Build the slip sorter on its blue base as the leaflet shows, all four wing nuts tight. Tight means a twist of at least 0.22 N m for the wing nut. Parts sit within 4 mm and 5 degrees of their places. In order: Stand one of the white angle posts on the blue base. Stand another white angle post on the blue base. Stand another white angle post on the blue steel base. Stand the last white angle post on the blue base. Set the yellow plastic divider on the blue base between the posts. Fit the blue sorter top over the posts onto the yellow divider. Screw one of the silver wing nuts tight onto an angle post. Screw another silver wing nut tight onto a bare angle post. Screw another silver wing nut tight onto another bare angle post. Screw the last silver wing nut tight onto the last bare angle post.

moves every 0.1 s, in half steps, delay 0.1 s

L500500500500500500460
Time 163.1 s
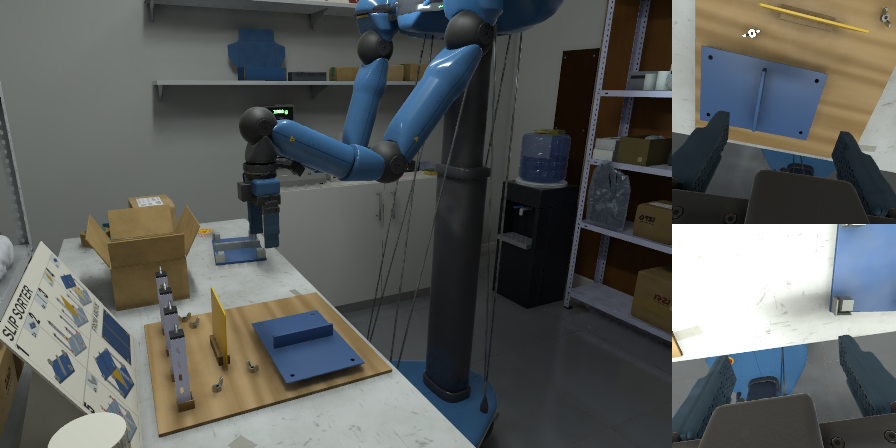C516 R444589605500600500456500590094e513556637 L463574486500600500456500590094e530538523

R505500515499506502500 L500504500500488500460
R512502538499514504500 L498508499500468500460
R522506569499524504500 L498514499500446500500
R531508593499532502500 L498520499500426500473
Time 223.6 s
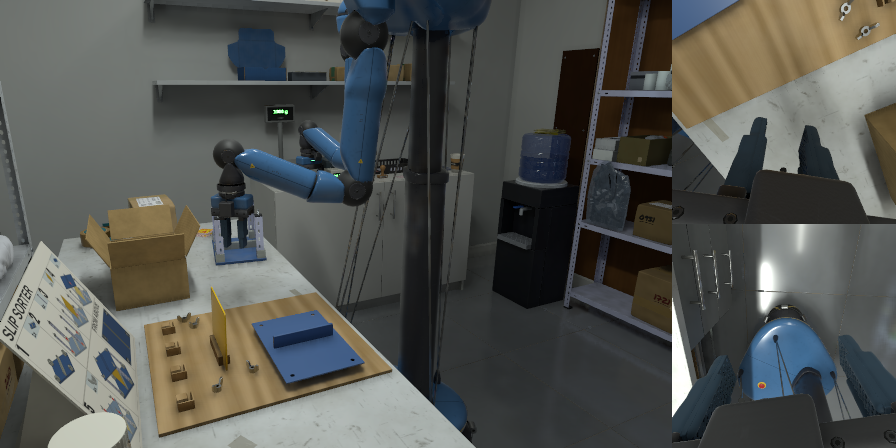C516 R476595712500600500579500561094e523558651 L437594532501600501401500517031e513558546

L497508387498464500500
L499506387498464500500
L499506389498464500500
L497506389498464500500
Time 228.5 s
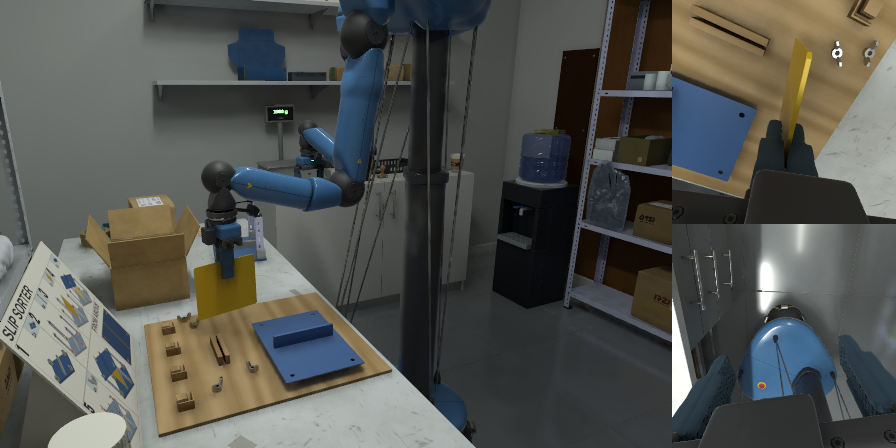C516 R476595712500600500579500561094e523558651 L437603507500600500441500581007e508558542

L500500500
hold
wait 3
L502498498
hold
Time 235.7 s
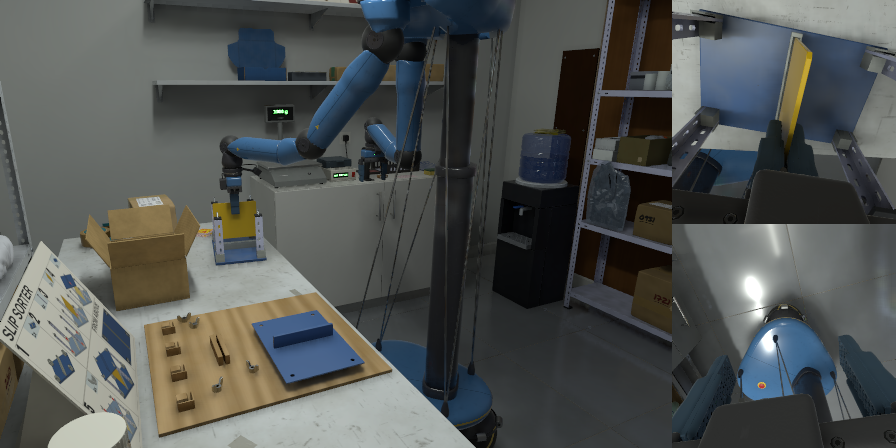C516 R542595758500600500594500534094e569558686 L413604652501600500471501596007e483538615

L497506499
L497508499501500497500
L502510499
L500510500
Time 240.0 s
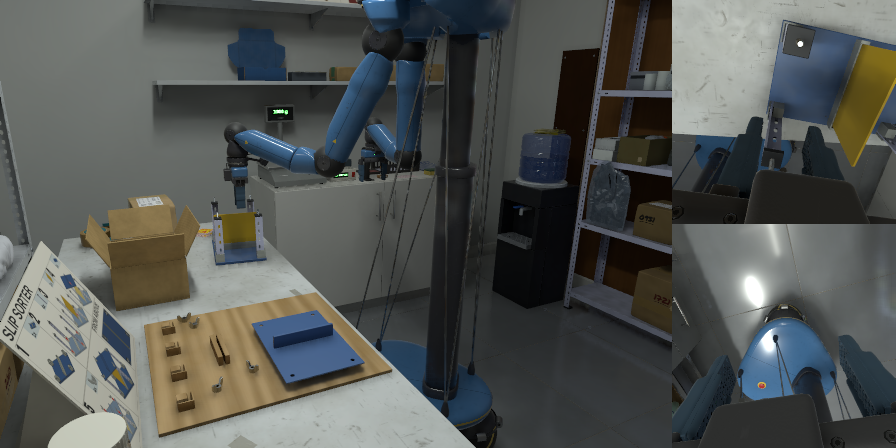C516 R542595758500600500594500534094e569558686 L424591623500600500469500595038e497550601

L548510380498498501500
L547514380498498501500
L547518380499496498500
L547520380
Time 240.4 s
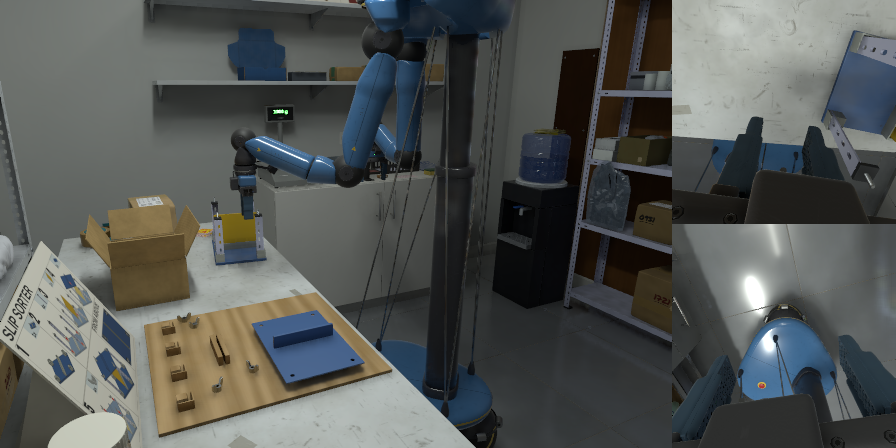C516 R542595758500600500594500534094e569558686 L435594598500600500467499595038e510555591

L546522381497498499500
L546522381
L547522380498498501500
L546522381498496501500
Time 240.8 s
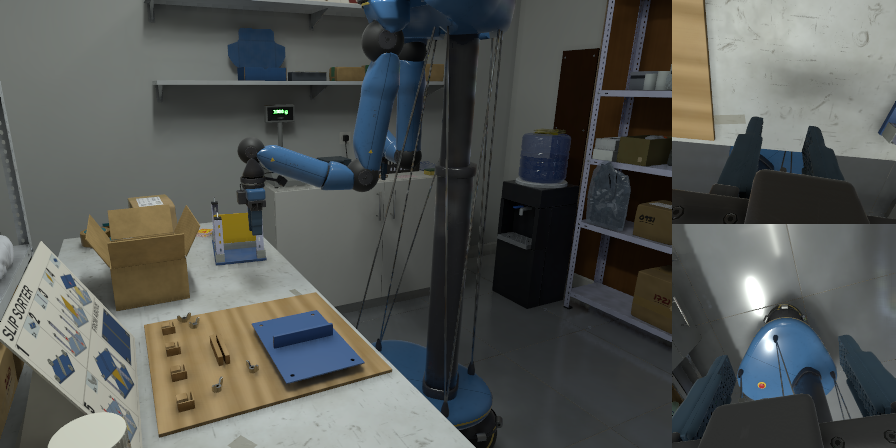C516 R542595758500600500594500534094e569558686 L445598572500600500466500594038e520558586

L546522381
L547522380499498498500
L547522380499496498500
L547522379
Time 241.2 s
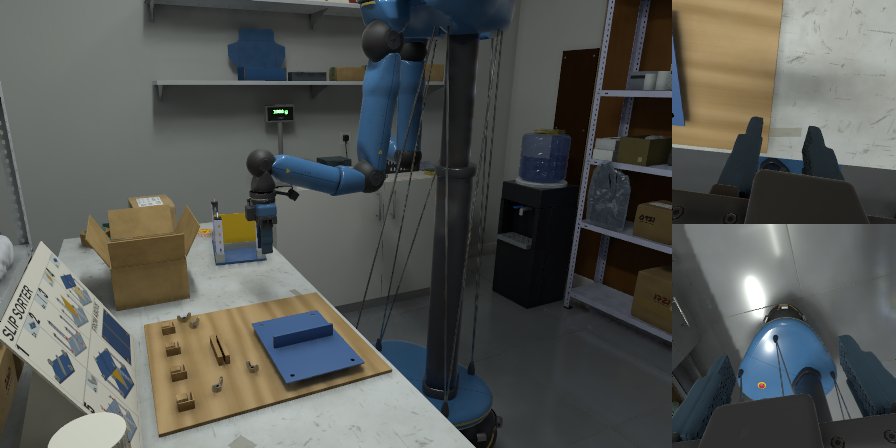C516 R542595758500600500594500534094e569558686 L455603546500600501464499593038e524558584

L547522379497498499500
L547522379497498499500
L546522381497496499500
L546522381
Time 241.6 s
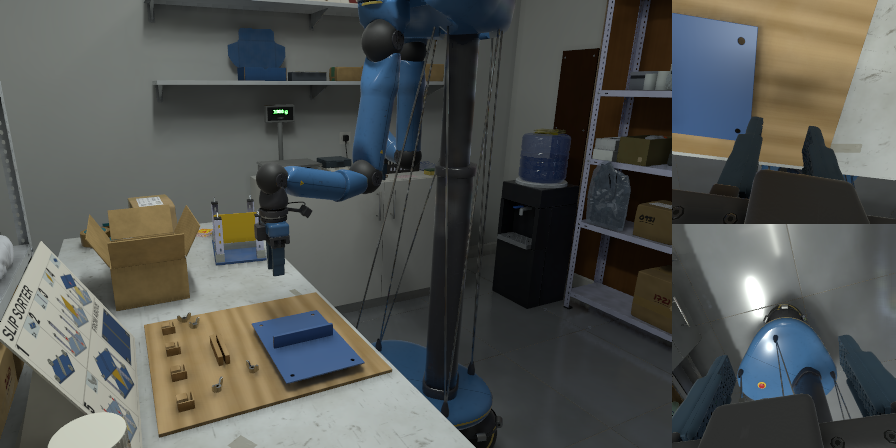C516 R542595758500600500594500534094e569558686 L465607520500600501462500592038e522557577

L547520380498498501500
L547520380498498501500
L544520386497498499500
L537516410497498499500
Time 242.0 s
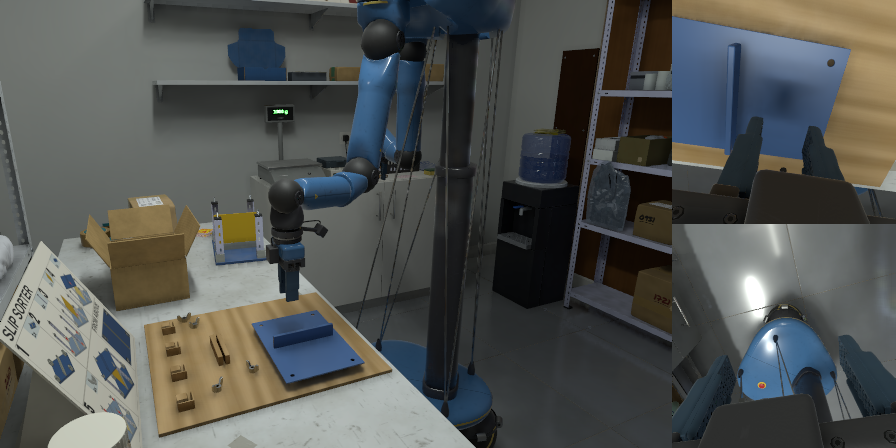C516 R542595758500600500594500534094e569558686 L476612494500600500460499592038e518554564

L526510437
L512504465
hold
L502500499500498500500
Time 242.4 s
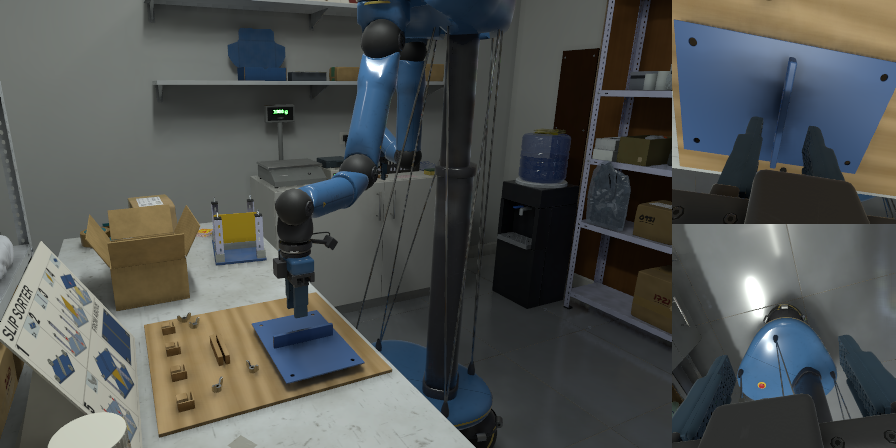C516 R542595758500600500594500534094e569558686 L480614483500600500459500591038e516550554

hold
L500504500
L500522500
L503542501
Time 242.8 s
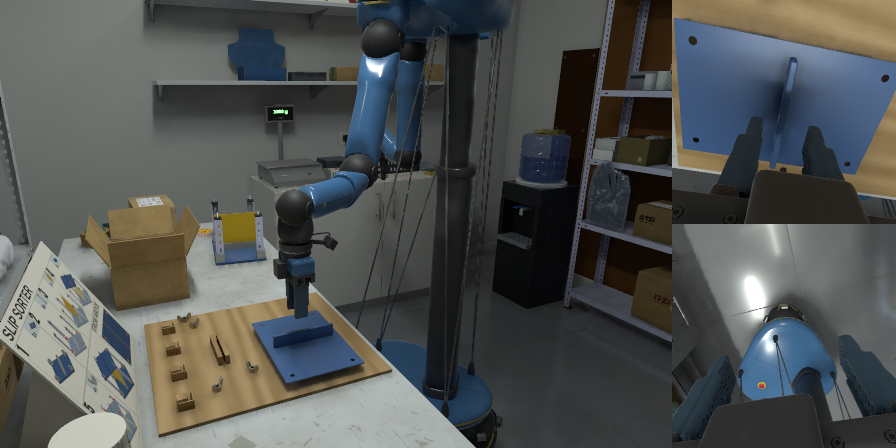C516 R542595758500600500594500534094e569558686 L480615483500600500458500591038e516550554

L503556501
L500560500
L500548500
L500532500
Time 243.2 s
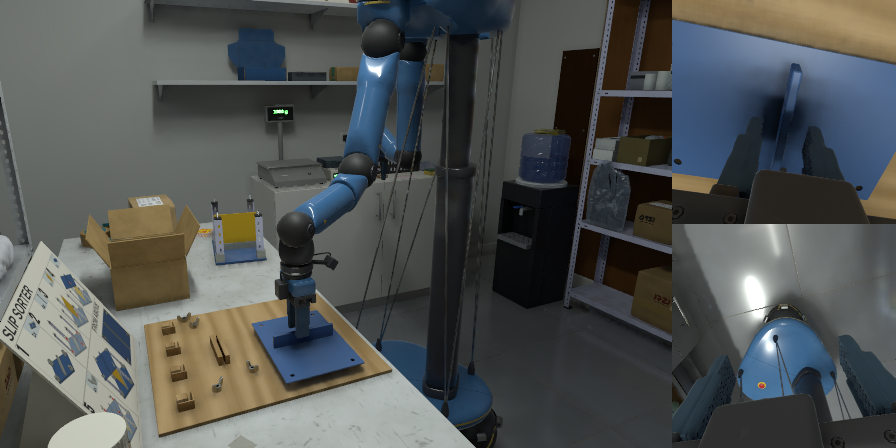C516 R542595758500600500594500534094e569558686 L480627483500600500458500591038e515549553

L501516502
hold
hold
L500498500500500500462
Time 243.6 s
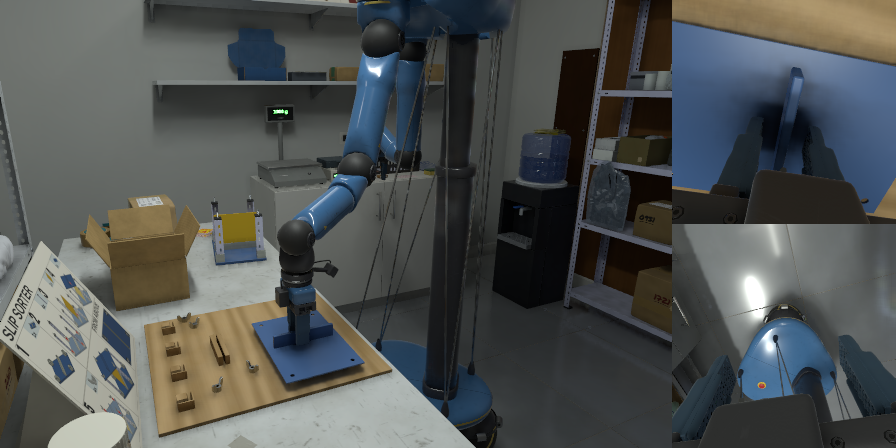C516 R542595758500600500594500534094e569558686 L481630483500600500458500591038e515549552

hold
hold
hold
hold
hold
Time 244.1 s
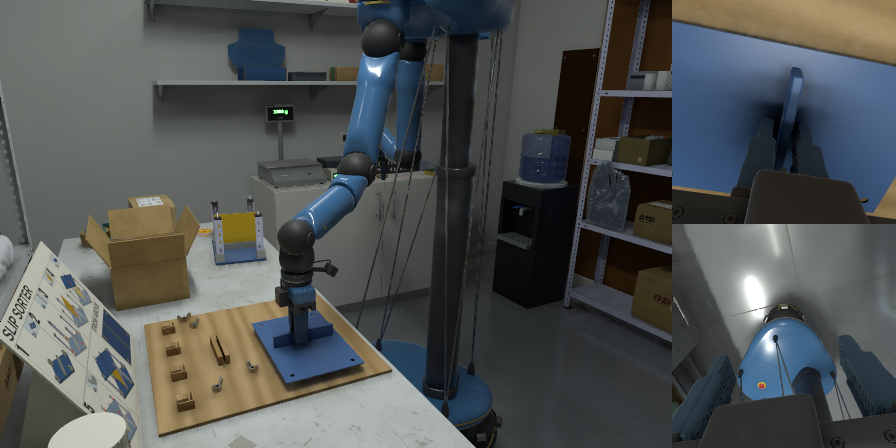C516 R542595758500600500594500534094e569558686 L481630483500600500458500591012e515549552

L500500500
hold
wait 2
L500476500
L500450500
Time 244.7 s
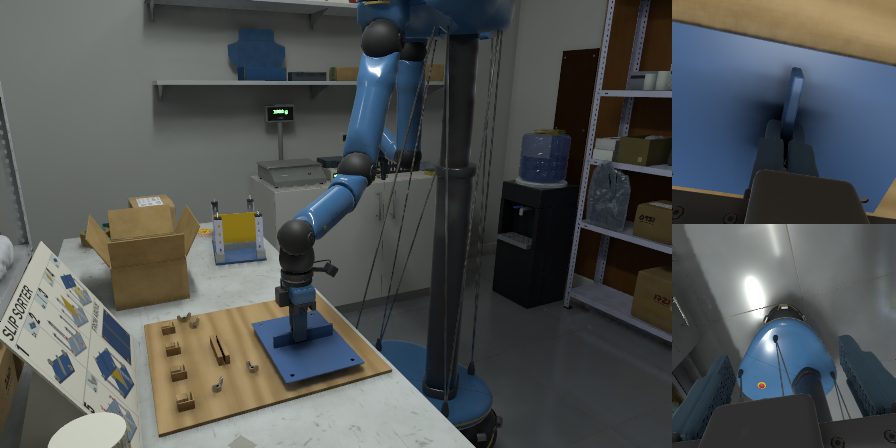C516 R542595758500600500594500534094e569558686 L481630483500600500458500591008e515549552

L493432503
L482422513
L456418529
L434420547
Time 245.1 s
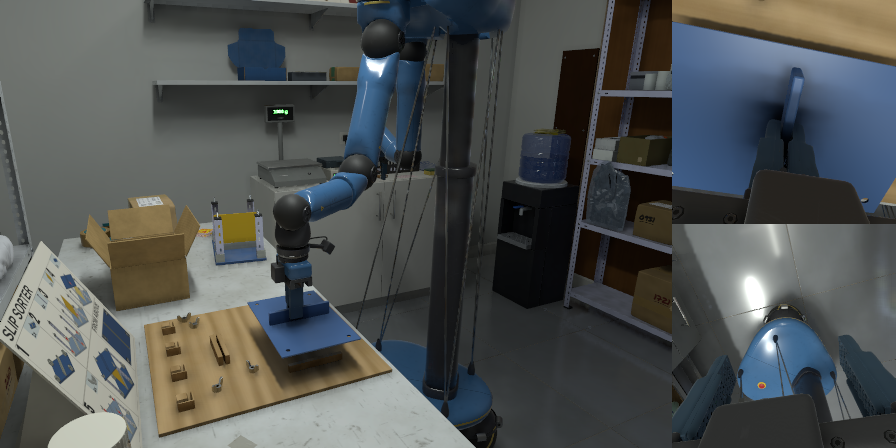C516 R542595758500600500594500534094e569558686 L477614485500600500458500591008e516551555

L420424555500502500500
L415426558500504500500
L413426559
L411424560
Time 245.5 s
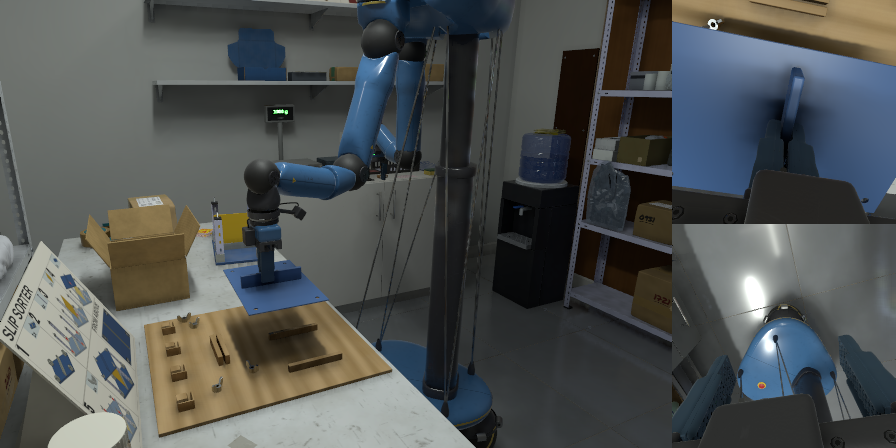C516 R542595758500600500594500534094e569558686 L460598497500600499460501592008e511551559

L411426560500502500500
L411430560500504500500
L405448565
L398468570
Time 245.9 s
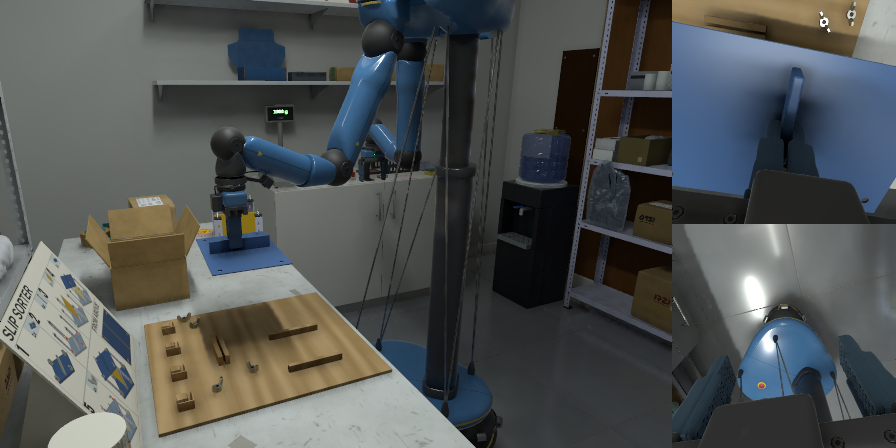C516 R542595758500600500594500534094e569558686 L440584510500600499461501592008e501548560

L397484573502502499500
L399492576501504502500
L410496587501504502500
L423496598
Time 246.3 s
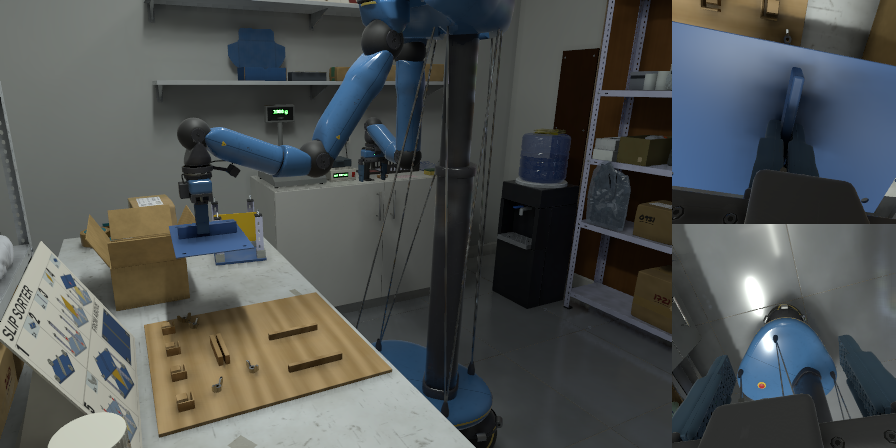C516 R542595758500600500594500534094e569558686 L418581527500600500463500593008e488542562

L446496611500504500500
L469496621
L489498627501502502500
L502496627501502502500
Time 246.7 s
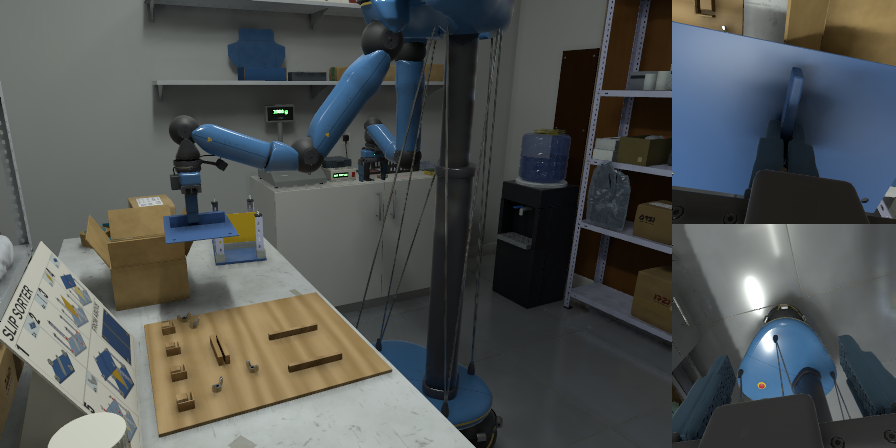C516 R542595758500600500594500534094e569558686 L407581552500600499464501593008e482541572

L506496625500504500500
L506496625
L505498628502504499500
L504498626
